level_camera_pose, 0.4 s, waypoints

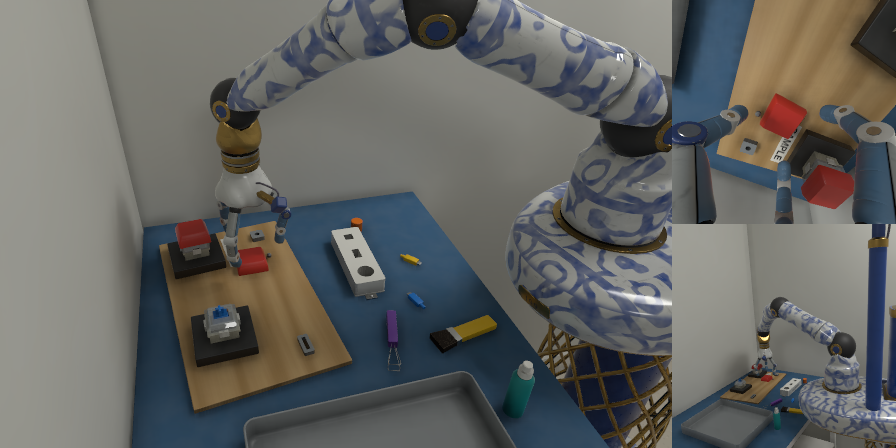R -145 537 724, -1 100 -1, -96 -1 -28, 90, tips 0 -53 146, 46 27 147, -46 27 146. Base. Camera 601, 1 57 82, 100 -1 0
R464634431499600499404499472090t500500500i500500500m500500500 B500500500

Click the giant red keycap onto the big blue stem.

R464635431499600500404499472091t500501500m499500500 B500501500
